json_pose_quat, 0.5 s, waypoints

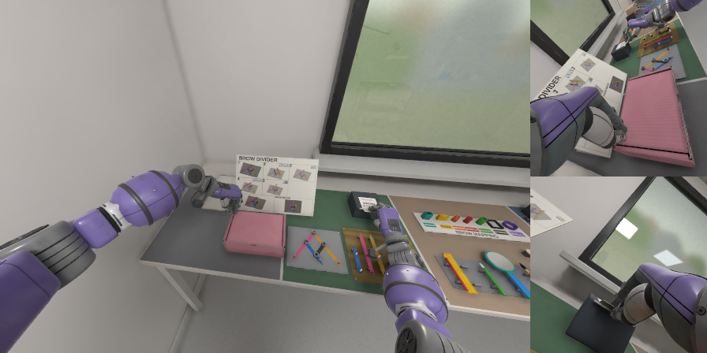R 625 -411 79, 82 -8 -57, 57 -6 82, 0, tips 15 40 124, 22 52 125, 5 53 126, -12 51 122. L 572 132 125, 2 0 -100, -46 89 -1, 0, tips 15 -41 124, 21 -51 126, 4 -49 125, -13 -51 122. Base. Camera 154 3 636, 77 3 -64, 3 -100 0
{"right": {"position": [0.625, -0.411, 0.079], "rotation": [0.343, 0.657, 0.595, 0.310], "gripper": 0.000, "thumb": [0.015, 0.040, 0.124], "index": [0.022, 0.052, 0.125], "middle": [0.005, 0.053, 0.126], "ring": [-0.012, 0.051, 0.122]}, "left": {"position": [0.572, 0.132, 0.125], "rotation": [0.009, -0.238, 0.971, -0.004], "gripper": 0.000, "thumb": [0.015, -0.041, 0.124], "index": [0.021, -0.051, 0.126], "middle": [0.004, -0.049, 0.125], "ring": [-0.013, -0.051, 0.122]}, "base": [0.000, 0.000, 0.000]}

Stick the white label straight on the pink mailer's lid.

{"right": {"position": [0.610, -0.410, 0.136], "rotation": [0.341, 0.658, 0.595, 0.311], "thumb": [0.016, 0.051, 0.120], "index": [0.021, 0.045, 0.122], "middle": [0.005, 0.049, 0.124], "ring": [-0.012, 0.049, 0.120]}, "left": {"position": [0.572, 0.133, 0.125], "rotation": [0.010, -0.237, 0.971, -0.004], "thumb": [0.016, -0.045, 0.123], "index": [0.021, -0.048, 0.125]}}
